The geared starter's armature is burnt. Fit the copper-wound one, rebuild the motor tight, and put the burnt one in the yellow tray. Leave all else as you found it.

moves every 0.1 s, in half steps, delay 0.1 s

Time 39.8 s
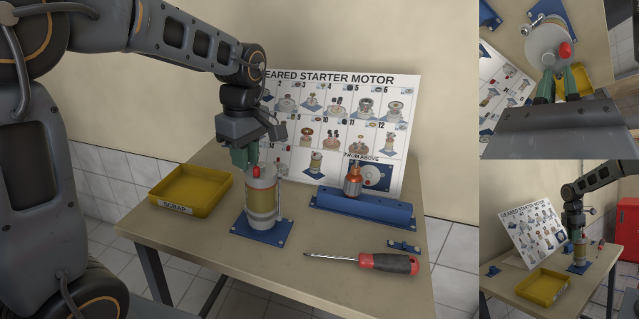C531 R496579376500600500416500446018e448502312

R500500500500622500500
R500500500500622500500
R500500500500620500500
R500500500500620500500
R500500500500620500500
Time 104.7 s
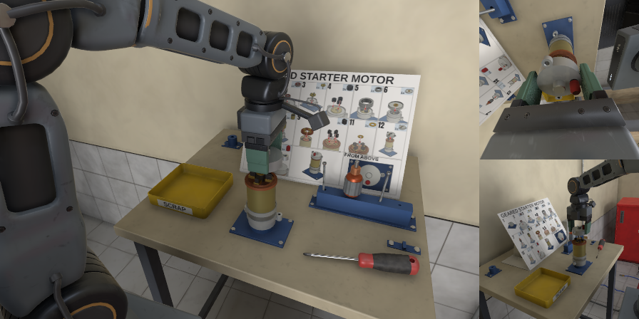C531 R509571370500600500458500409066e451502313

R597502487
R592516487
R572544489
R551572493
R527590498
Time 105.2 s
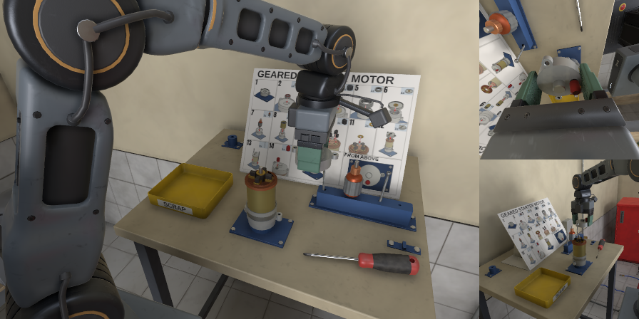C531 R531577367499600500458500409066e465507320

R509596499
R500598500
R498596499
R499590502
R499578502
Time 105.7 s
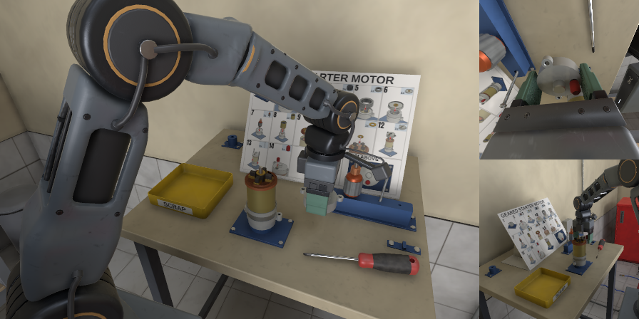C531 R534602367500600500458500409066e474512325

R500558500
R498538499
R498518499
hold
hold
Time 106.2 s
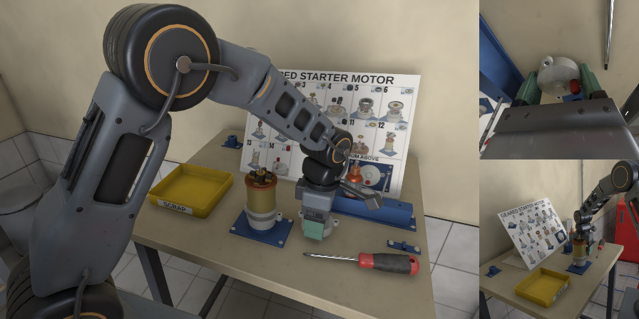C531 R533614367500600500458500409066e477514328

hold
R500508500
R500516500
R500518500
R500514500
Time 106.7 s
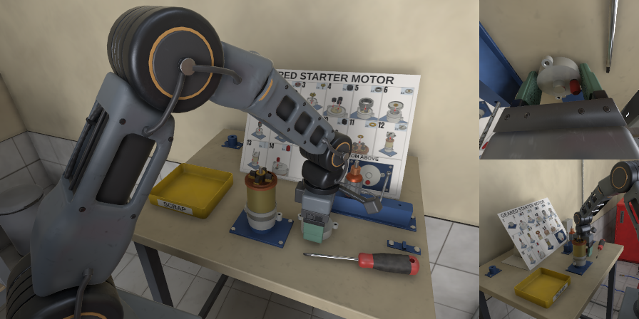C531 R533617367500600500458500409066e478515329

hold
hold
R500508500500498500517
hold
hold
hold
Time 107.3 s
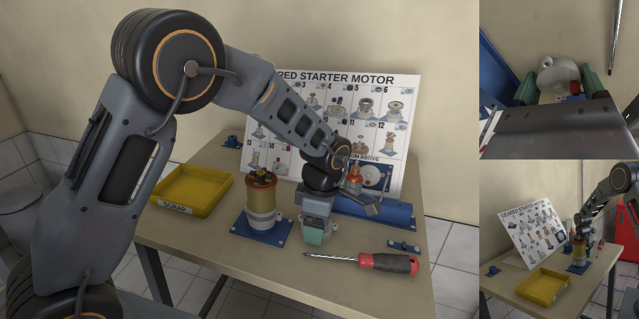C531 R534618367500600500459500409079e479516329

hold
hold
R500494500
R500478500
R500456500
R500430500
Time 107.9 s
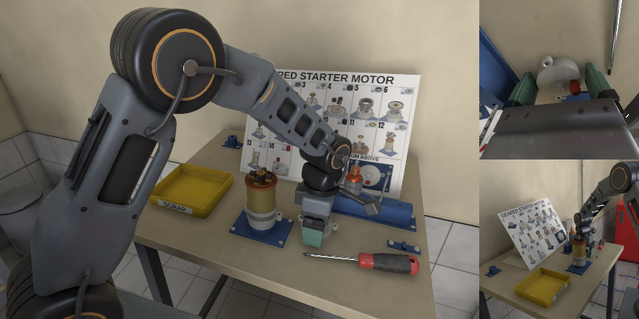C531 R533615367500600500459500409083e477514328

R500410500
R496398500
R488396502
R470402505499502502500
R449414507
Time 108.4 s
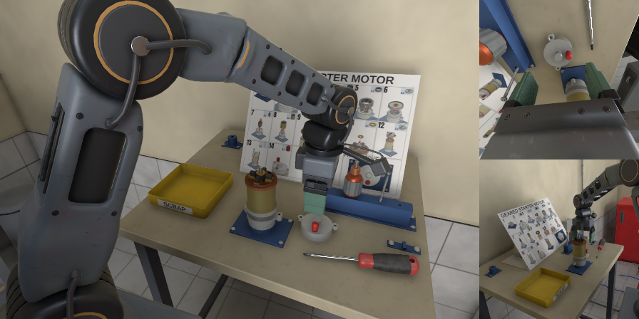C531 R532590367500600500459500409083e466507321

R428430511
R415444512
R410456512500500500500
R415466512
R438490508
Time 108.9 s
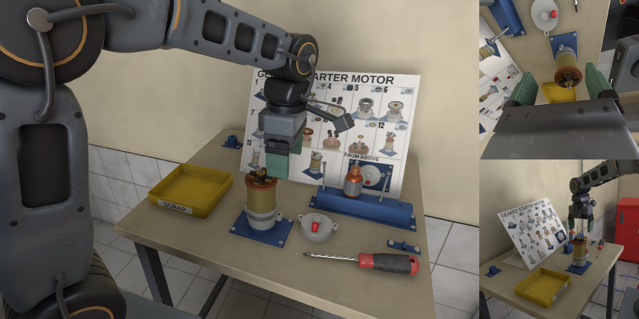C531 R511573370500600500458500409083e450502312

R465512507
R486516503
hold
hold
hold
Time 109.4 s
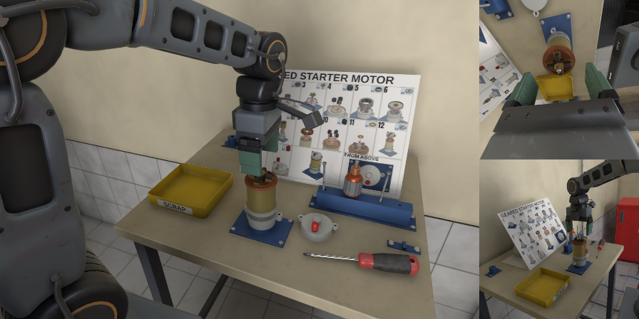C531 R504574371500600500458500409083e448502311

hold
R500514500
R500530500
R500542500
R500546500
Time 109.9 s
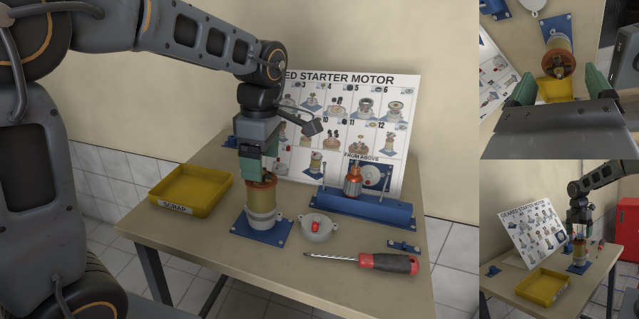C531 R504579371499600500458500409083e449502312

R498538499
R500524500
R500512500
hold
hold
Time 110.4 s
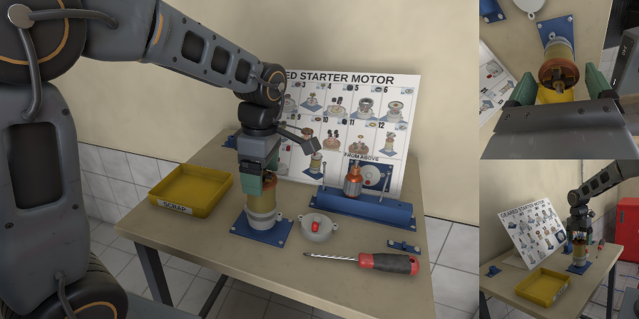C531 R504586371499600500458500409083e451502314

hold
R500500500500500500460
R500500500500500500460
R500500500500500500460
hold
R500500500500500500460
R500500500500500500460
R500500500500500500490
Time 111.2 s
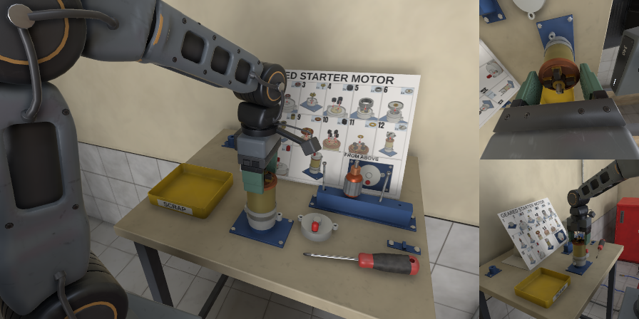C531 R504586371499600500458500409066e451502314

R500500500500500500490
R500490500500500500490
R500472500
R498452504
R499434508
R494438530500494500500
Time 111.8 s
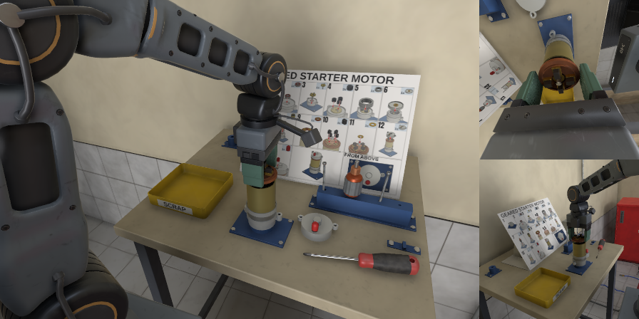C531 R504578371499600500458500409065e449502312

R485462561500484500500
R478486582500480500500
R477494590500478500500
R477504586502478501500
R478522584502480501500
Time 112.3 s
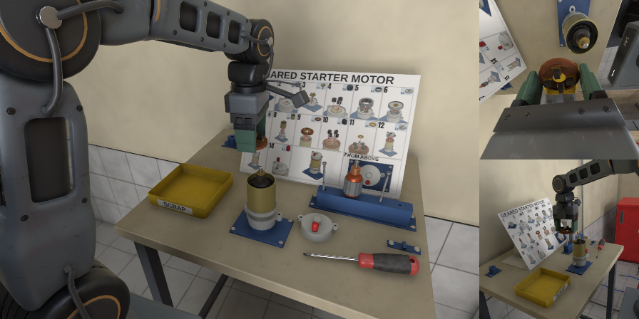C531 R499571389500600500473499404065e453504322

R482546568502484501500
R489568545500490500500
R495584522500494500500
R499590508
R499590502
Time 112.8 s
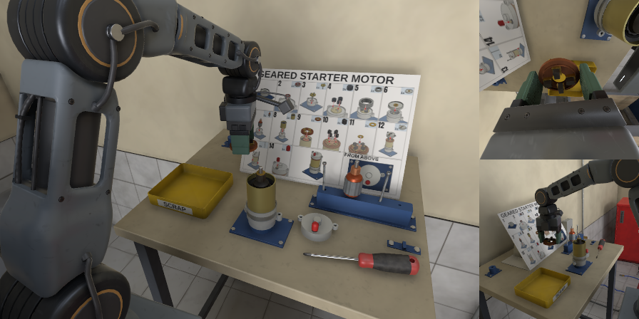C531 R496587402499600499484499401065e458509333

R498592499
R498588499
R500578500
R500562500
R500542500
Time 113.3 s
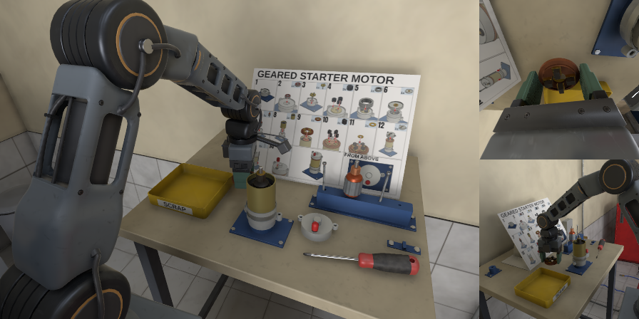C531 R495610402499600500483499401065e462514341

R501524498
R501510498
hold
hold
R500508500
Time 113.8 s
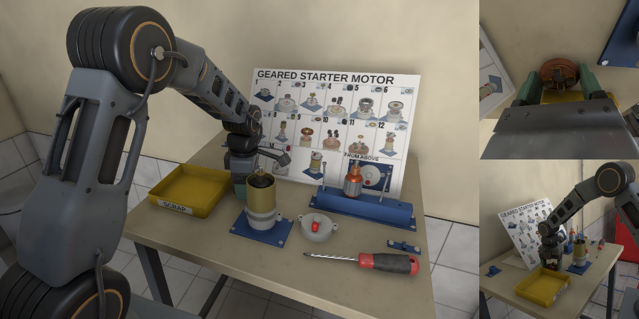C531 R495615402500600500483500401065e462515342

R500516500
R500518500
R499512502
hold
R498506499
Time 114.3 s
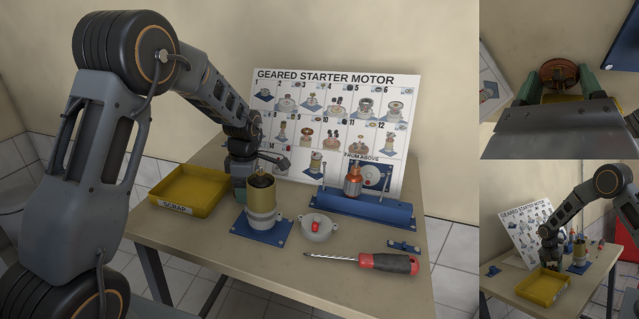C531 R495618402500600500483500401065e463516344

hold
hold
R500506500500500500516
hold
hold
R500504500
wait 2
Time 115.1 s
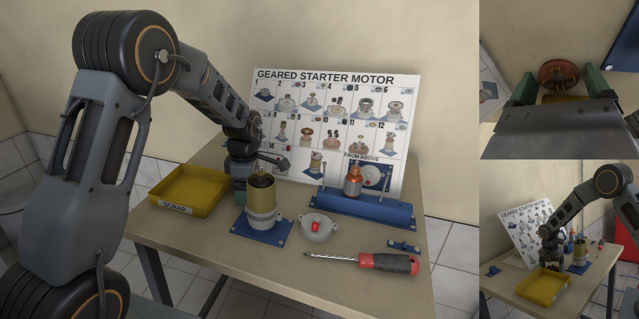C531 R495618402500600500483500401081e463516344

R500492500
R500472500
R500446500
R500422500
R500408500
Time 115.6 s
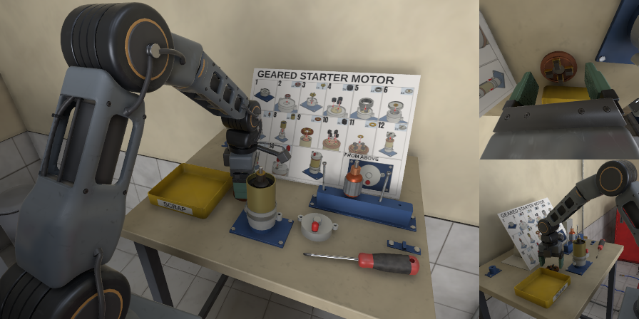C531 R495607402500600500483500401081e461513339

R501400498
R504400491500502500500
R507402479500506500500
R511412459499510502500
R517426440499514502500
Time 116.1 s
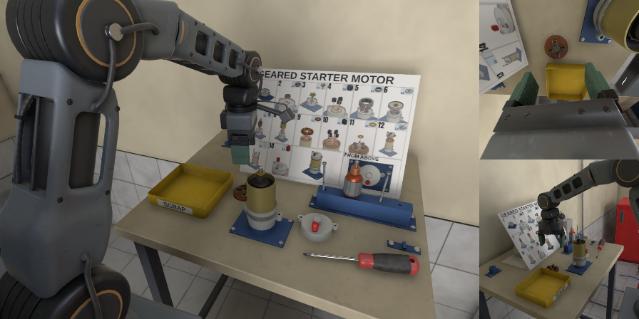C531 R497581398499600500480500402081e455506328

R521440424500518500500
R523452414500522500500
R522466412498522499500
R522480416498520499500
R516500435498516499500
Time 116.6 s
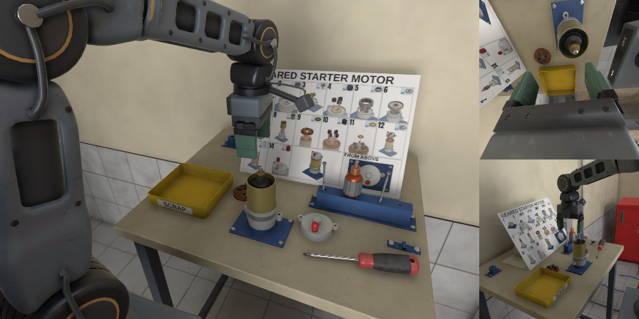C531 R503570376500600500462500408081e449502313

R509524463499510502500
R504530486
hold
R500504500
hold
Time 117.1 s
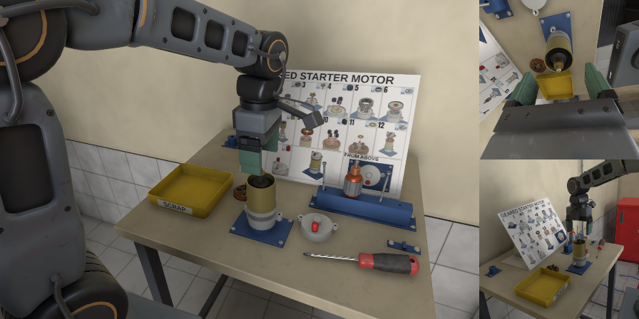C531 R504574371499600500458500409081e448502311

hold
hold
R500520500
R502544501
R502562501
R500568500
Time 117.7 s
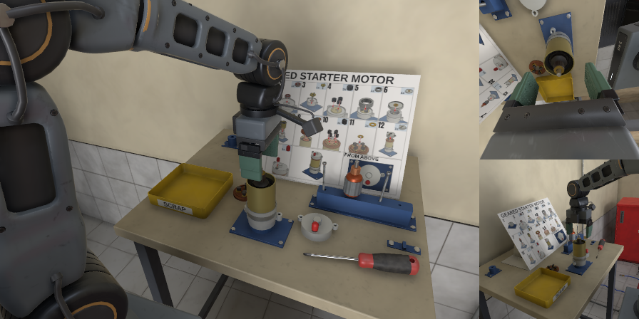C531 R504580371499600500458500409081e450502313

R500556500501500498500
R500538500
R500518500
hold
hold
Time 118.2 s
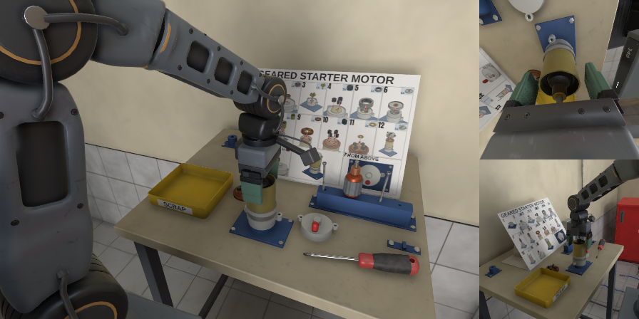C531 R504591371500600500458500409081e452503316

hold
R500500500500500500460
R500500500500500500460
R500500500500500500460
hold
R500500500500500500460
R500500500500500500460
R500500500500500500460
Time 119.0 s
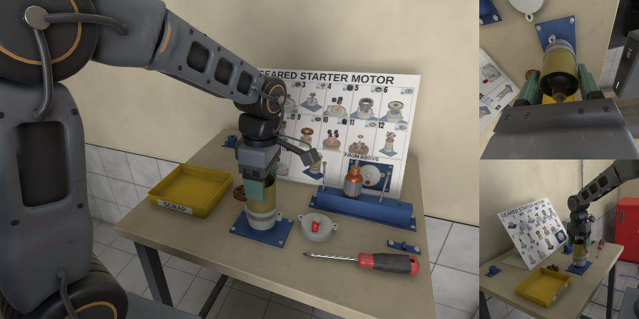C531 R504591371500600500458500409060e452503316

R500500500500500500490
R500488500500500500490
R500468500500500500490
R500440500
R500416500
R500404500
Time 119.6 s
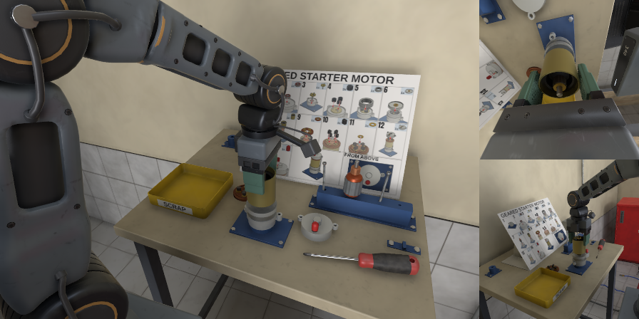C531 R504582371500600500458500409060e449502312

R500398500
R480414496
R445442492
R416470488
R404490486
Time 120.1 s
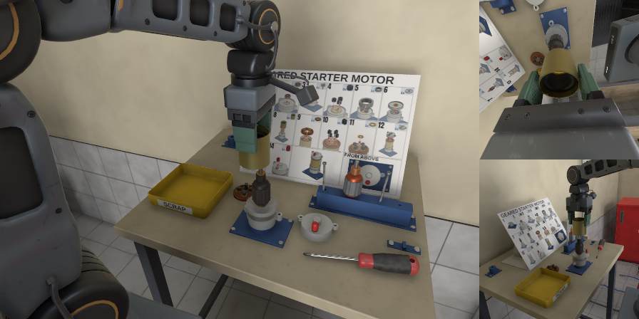C531 R496562370500600500458500409060e441501304

R413518485
R431550488
R457576495
R479592498
R494598500
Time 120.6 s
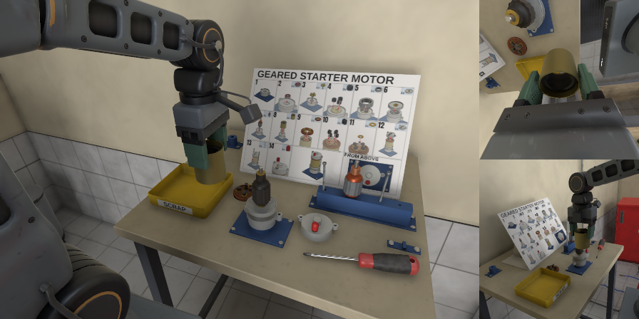C531 R478573367500600500458500409060e437501297

R498598499500498500500
R500594500
R500586500
R500570500
R500548500
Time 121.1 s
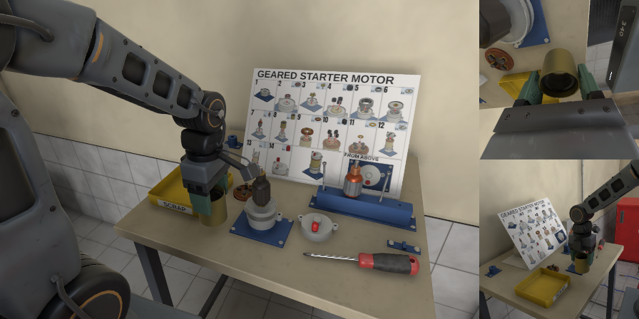C531 R478599367500600500459500409060e443501308

R500526500
R500510500
hold
hold
hold
